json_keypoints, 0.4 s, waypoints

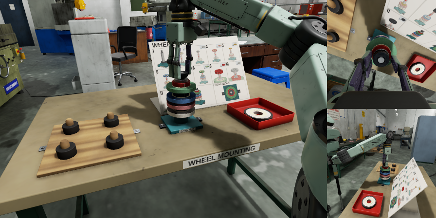R 749 -97 187, 0 0 -100, 26 -97 0, 51. Base. Camera 188 247 359, 81 -40 -42, -45 -89 -3
{"arm": {"points": [749.1, -96.9, 307.4, 739.7, -62.7, 187.4, 757.9, -131.0, 187.4]}, "base": [0.0, 0.0, 0.000]}

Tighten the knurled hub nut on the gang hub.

{"arm": {"points": [749.1, -96.7, 307.4, 741.6, -71.8, 187.4, 756.0, -121.4, 187.4]}}
